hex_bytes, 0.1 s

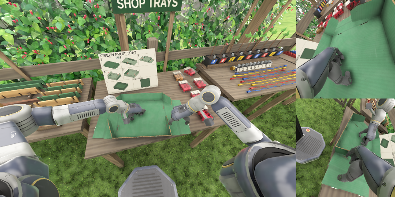R 170 511 262, 16 99 -1, -99 16 4, 49, tips 14 3 124, 15 90 126, 6 43 74, -10 40 66, -21 39 59. L -73 581 342, 0 100 1, -84 0 -54, 29, tips 16 -17 107, 16 -77 107, 6 -44 74, -10 -40 67, -21 -39 60. Base. Head -6 49. Camera 580, 0 75 66, 100 0 0

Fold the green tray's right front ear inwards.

8818F180F8008008007C8800800800800800800800800800800800800800800800800800800800800800AD9800800800800800800800800800800800800800800800800800800800800
